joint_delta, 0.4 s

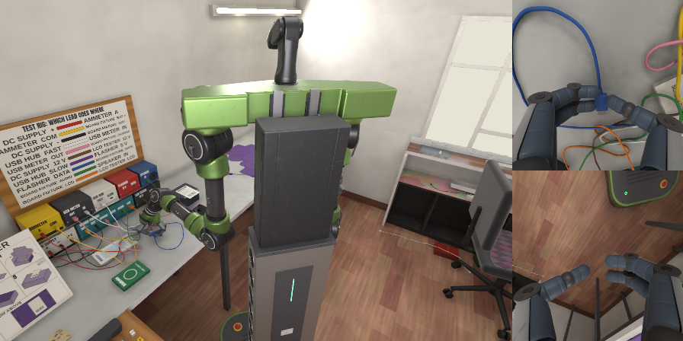R joints 21 -15 132 -39 -102 -118, 317 -385 929, 0 0 -100, 11 99 0, 19, tips 0 -19 130, 12 18 130, -12 18 130. L joints 39 -8 107 -29 -74 -127, 345 489 820, 3 -4 -100, 0 100 -4, 10, tips 0 19 127, 12 -7 129, -12 -9 130. Torso joints 663. Base. Camera -712 260 1757, 84 -21 -50, -23 -97 2

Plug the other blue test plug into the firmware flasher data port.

R500500499500500500501t500500500i500500500m500500500 L474583576480319490490t500495498i500503498m500505497 B500500500
